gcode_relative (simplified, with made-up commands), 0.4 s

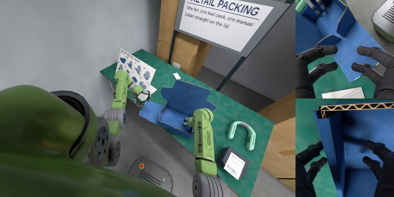R 502 -122 33, 19 -3 -98, 1 100 -3, 76, tips 19 -46 147, 18 46 146, -18 46 146, -18 -46 146. L 496 237 122, -3 -73 -69, -68 52 -52, 33, tips 18 28 130, 18 -20 131, -18 -21 131, -18 21 131. Base. Camera 98 33 795, 52 26 -81, 44 -90 0

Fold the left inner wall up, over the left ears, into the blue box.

T1 G91 G1 X0.2 Y3.2 Z-0.2 A-1.1 B6.1 C0.0 S75.8
T2 G91 G1 X4.8 Y24.3 Z-37.2 A18.6 B-10.4 C-21.4 S18.7
T2 M100 (thumb) 0.0 -7.1 0.1
T2 M100 (index) 0.0 5.4 -2.1
T2 M100 (middle) 0.0 4.6 -1.6
T2 M100 (ring) 0.0 -5.4 -1.9
